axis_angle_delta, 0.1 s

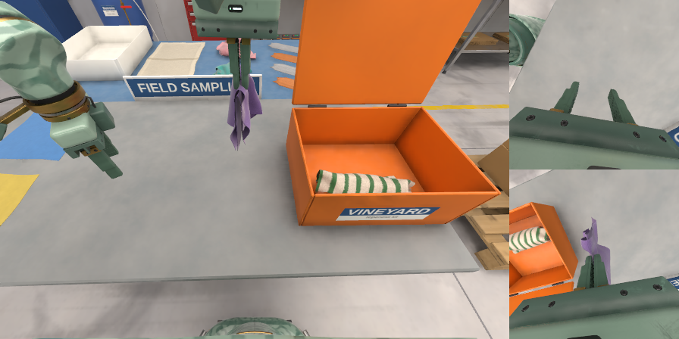R 501 23 290, 0 1 -100, 6 100 1, 3. L 426 286 163, 1 0 -100, 87 49 0, 55. Base. Head 0 52. Camera 161 0 468, 62 0 -78, 0 -100 0

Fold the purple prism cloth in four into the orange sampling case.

right position: 0.0 0.1 0.0; gripper: 0.0
left position: 0.0 0.0 0.0
base: 0.5 -5.5 -0.1
